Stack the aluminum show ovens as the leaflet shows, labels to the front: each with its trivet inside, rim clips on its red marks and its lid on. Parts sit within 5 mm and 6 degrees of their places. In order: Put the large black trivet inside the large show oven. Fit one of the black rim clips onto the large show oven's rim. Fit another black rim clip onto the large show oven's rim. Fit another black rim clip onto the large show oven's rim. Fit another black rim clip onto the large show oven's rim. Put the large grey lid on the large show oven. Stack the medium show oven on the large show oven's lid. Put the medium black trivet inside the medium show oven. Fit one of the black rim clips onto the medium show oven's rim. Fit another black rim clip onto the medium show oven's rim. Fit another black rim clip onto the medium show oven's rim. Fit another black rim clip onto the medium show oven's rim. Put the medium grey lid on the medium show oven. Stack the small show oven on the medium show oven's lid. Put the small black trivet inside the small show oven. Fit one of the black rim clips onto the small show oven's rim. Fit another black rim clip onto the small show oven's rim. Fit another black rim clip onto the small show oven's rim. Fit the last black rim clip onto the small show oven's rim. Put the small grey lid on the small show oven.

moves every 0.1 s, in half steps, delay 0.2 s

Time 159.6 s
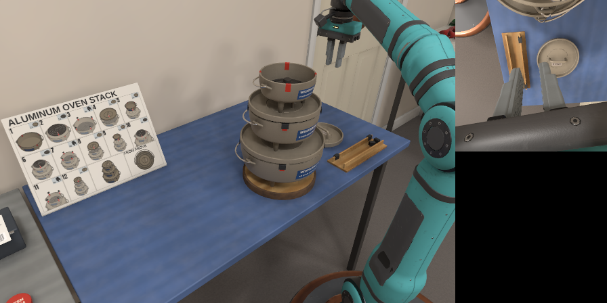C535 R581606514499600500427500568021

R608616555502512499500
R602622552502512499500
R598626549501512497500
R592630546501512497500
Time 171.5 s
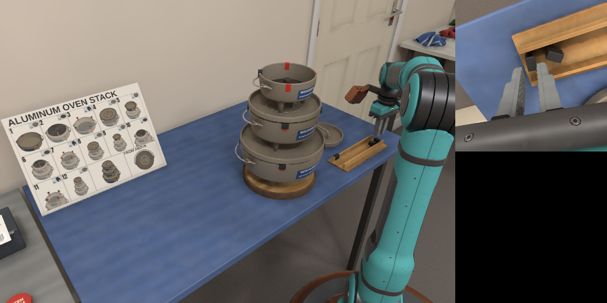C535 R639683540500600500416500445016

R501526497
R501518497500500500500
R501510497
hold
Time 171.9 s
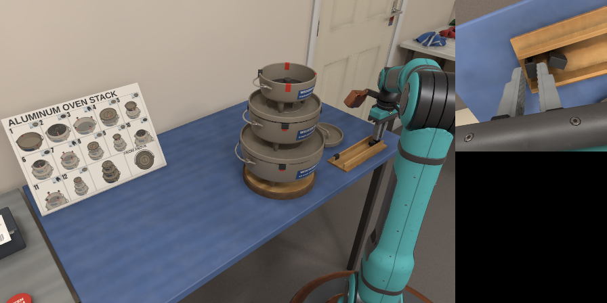C535 R639687540500600500417500444016

hold
R501498497500500500484
hold
hold
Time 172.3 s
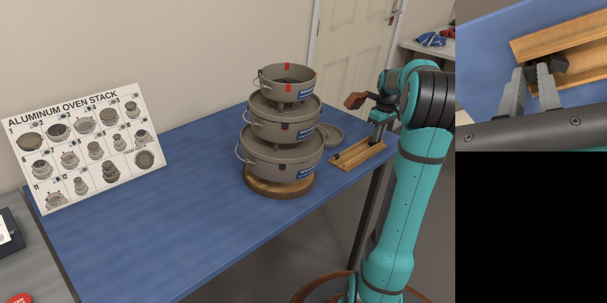C535 R639689540500600500417500445016

hold
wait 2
R501480497
R496458497
R478426491500494500500
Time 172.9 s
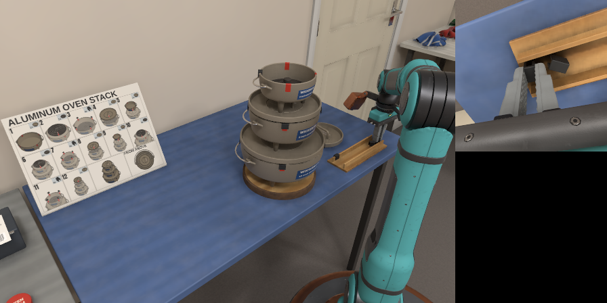C535 R639689540500600500417500445012

R453402483500486500500
R425384475500478500500
R406376469500474500500
R394374468501472502500
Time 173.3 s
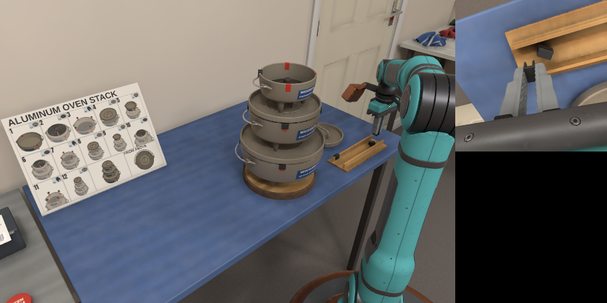C535 R635677539500600500419500441012

R392374467499470503500
R391374465499470503500
R391376465498470501500
R388376464500470500500
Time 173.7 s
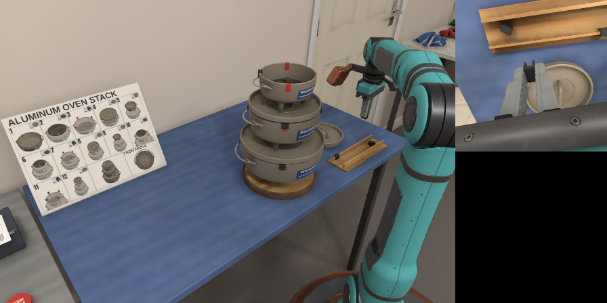C535 R618657533501600500430501428012

R388376464501470502500
R386376465499470503500
R386378465499470503500
R385380466498468501500
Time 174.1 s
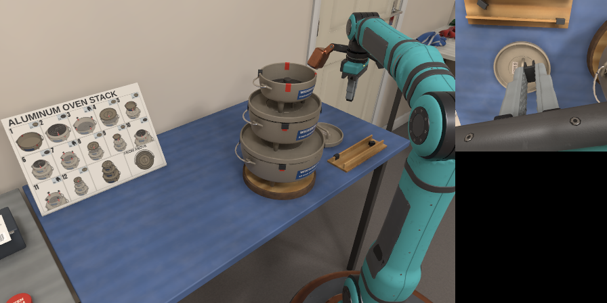C535 R599636528501600501444501417012

R384382464498468501500
R380384462499468503500
R378386463499470503500
R376390462499470503500
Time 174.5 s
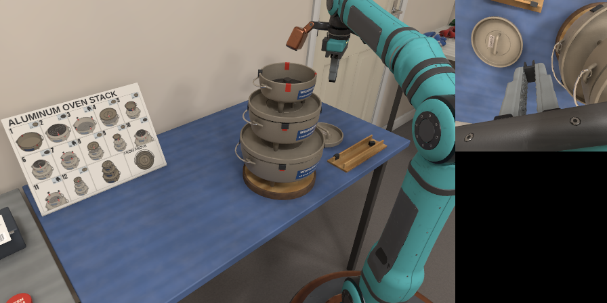C535 R580616522501600500460501408012

R373396461501468502500
R371414462500470500500
R378434463498472501500
R404470470498480501500
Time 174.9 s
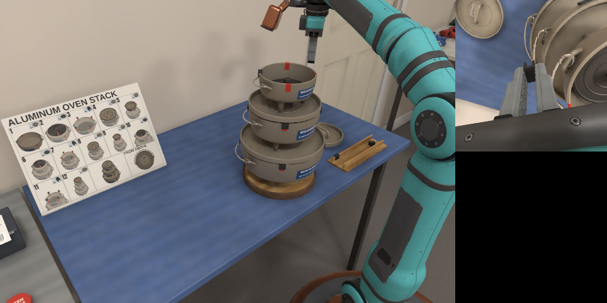C535 R559599516501600501477501403012

R436500480499486503500
R468514489
hold
hold
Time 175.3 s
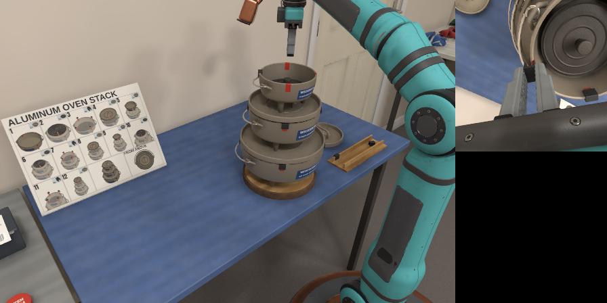C535 R544594511501600500488500401012

hold
hold
R502512499
R502526499
R502534499
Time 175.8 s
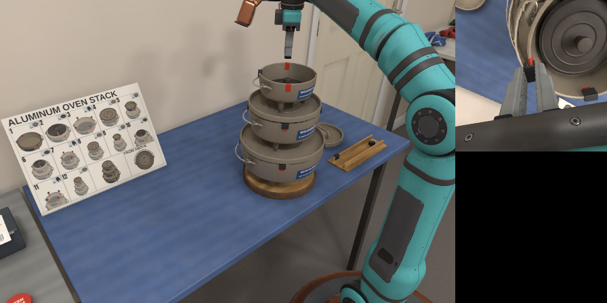C535 R543595511500600500489500401012

R501530497500500500500
R502522499
R502514499
hold
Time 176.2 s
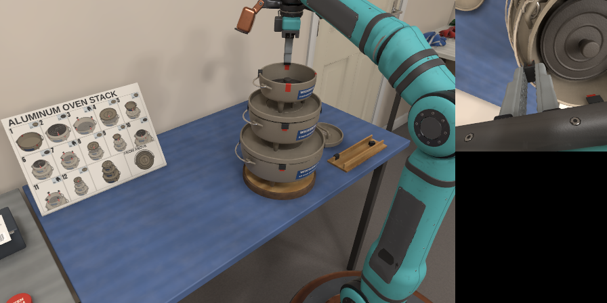C535 R543600511500600500489500401012

R502502499500500500510
R502498499500500500509
hold
hold
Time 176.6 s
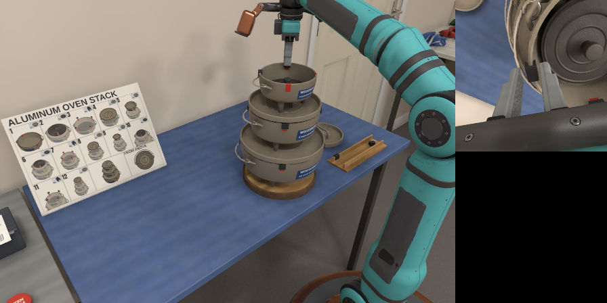C535 R543602511500600500489500401022

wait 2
R503482496
R509466500
R536460518
R571470538500496500500
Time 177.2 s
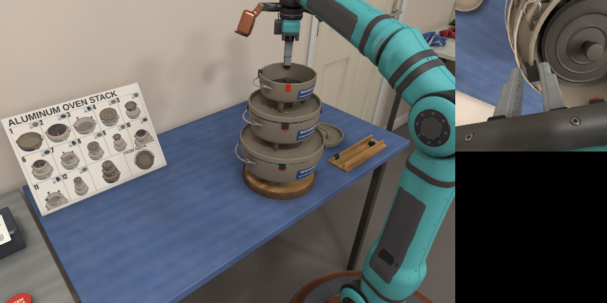C535 R543601511500600500489500401021

R605496557500494500500
R626522564500494500495
R636546562502494499500
R637564554502494499500
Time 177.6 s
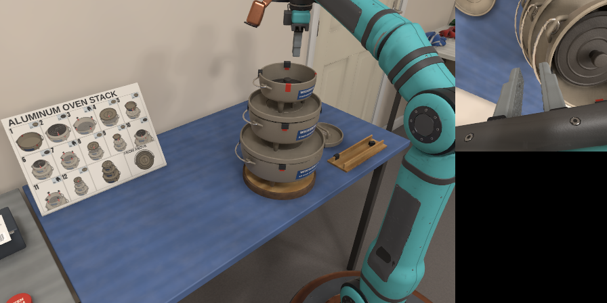C535 R552597517500600500491500400021

R632580545501492497500
R626592537501492497500
R621602531501492497500
R618610526502492499500
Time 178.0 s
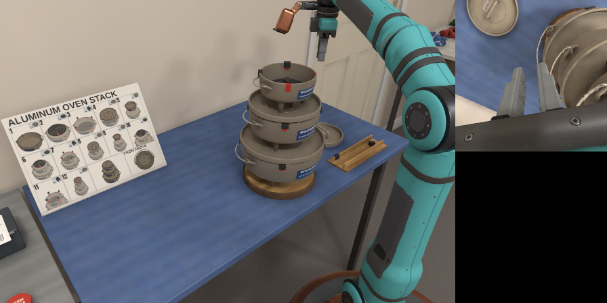C535 R571604526499600500494500400016

R613616520502492499500
R608620515502492499500
R604626511501492497500
R600628508
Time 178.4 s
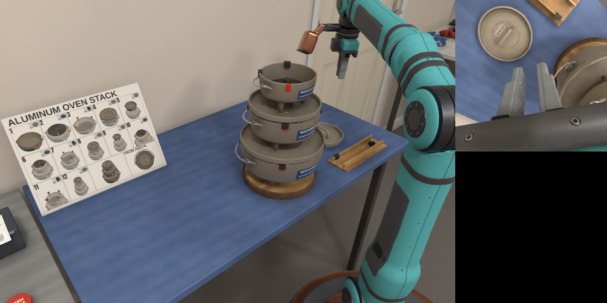C535 R594624533499600500499500400016

R597632505501494497500
R593632503502494499500
R590634497502492499500
R588636496500492500500
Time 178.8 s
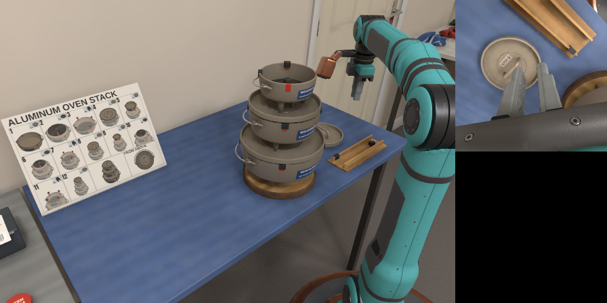C535 R610645535500600500503500400016

R580630495
R572620495500494500500
R550596493
R530570494
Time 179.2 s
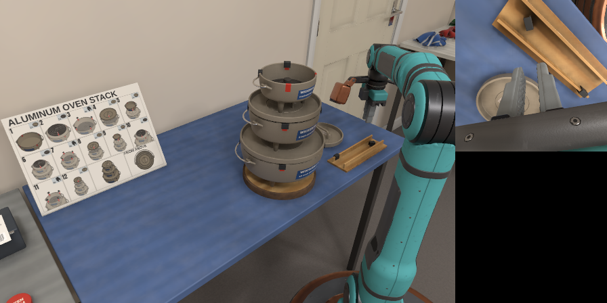C535 R625668535499600500507500400016

R512540496
R504518498
hold
R501498497
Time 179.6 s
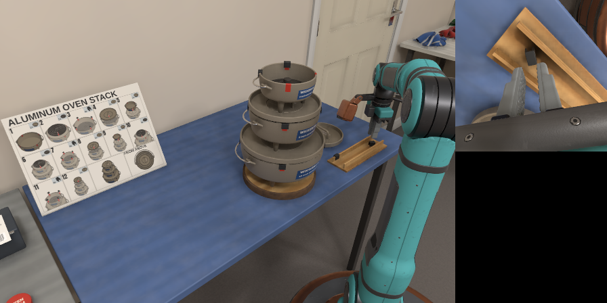C535 R632682535499600500509500400016

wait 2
R500510496
R500522496501498497500
R500530496
R500528496
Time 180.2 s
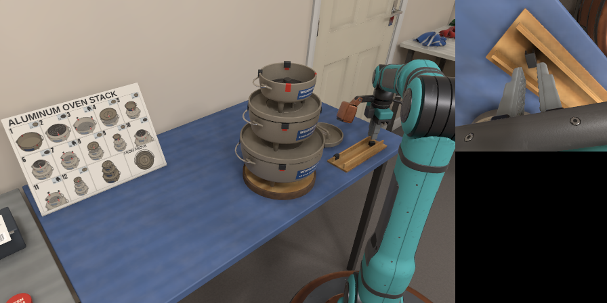C535 R632683535500600500509500400016

R501520497
R501512497
R501506497
hold
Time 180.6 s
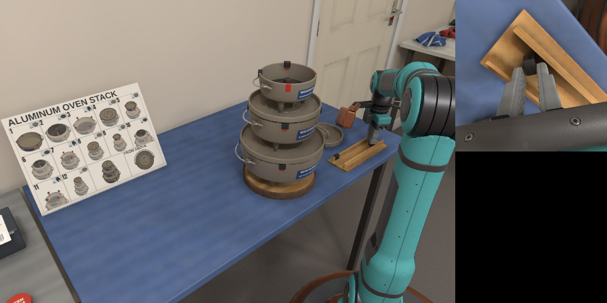C535 R632688535501600500510500400016

hold
R501498497500500500484
hold
hold
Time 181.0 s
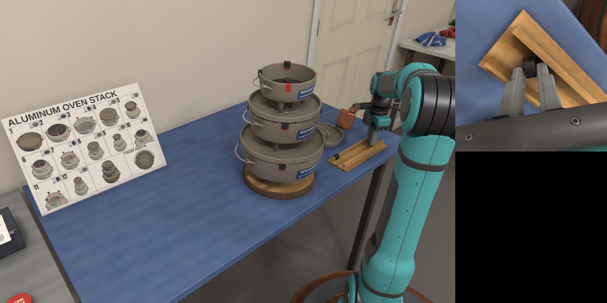C535 R632689535501600500510500400016

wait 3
R501480497
R498458496
R491422491
R479392486500502500500
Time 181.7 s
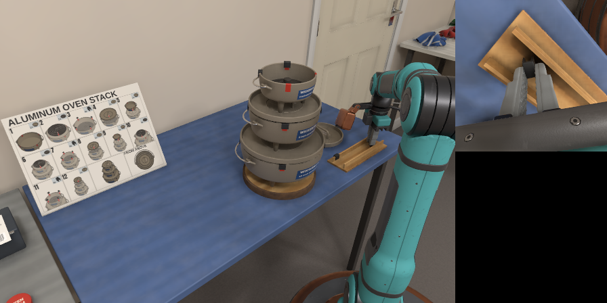C535 R632689535501600500510500400012

R468368476500504500500
R458354470498506501500
R451350464498506501500
R445348462499506503500
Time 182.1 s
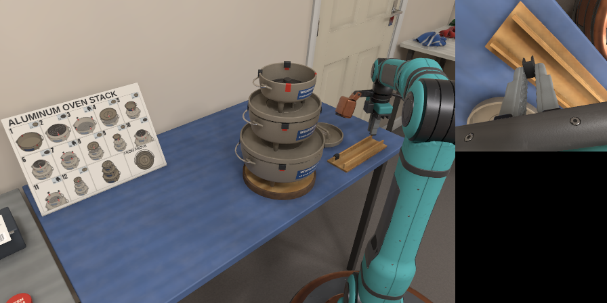C535 R629673533501600500509500400012

R442350460501506502500
R438350457501506502500
R435354454500506500500
R431356452500506500500
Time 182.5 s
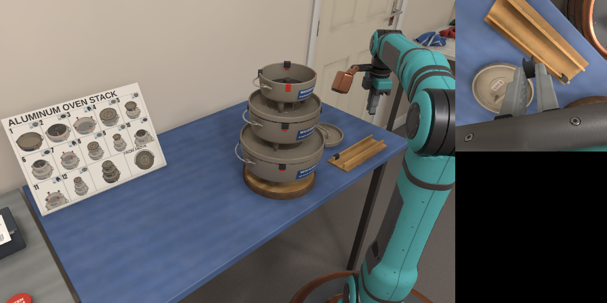C535 R620648527500600500505500400012

R426360450498506501500
R421364446498506501500
R415370442498506501500
R408378437501506502500
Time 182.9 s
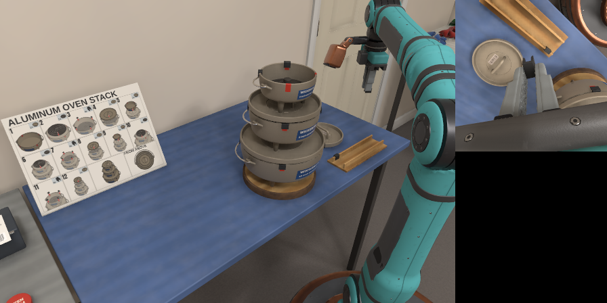C535 R609624520501600501502501400012

R399388432501506502500
R392400427501506502500
R382420421498506501500
R373440416498506501500
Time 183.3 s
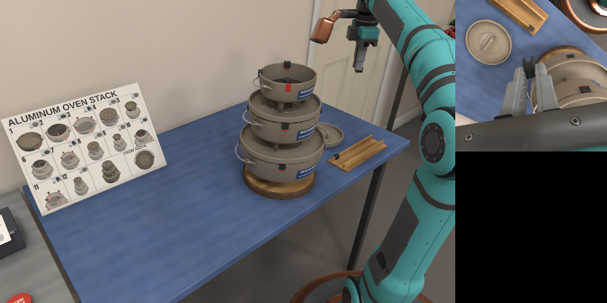C535 R594604510501600501498501400012

R367464412499506503500
R363482410499506503500
R362496408499506503500
R363502410499506503500
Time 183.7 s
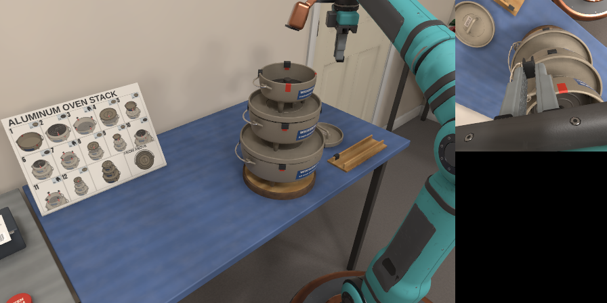C535 R574592496501600501494501400012

R369506413499506503500
R380510421
R406514437499504503500
R434516457
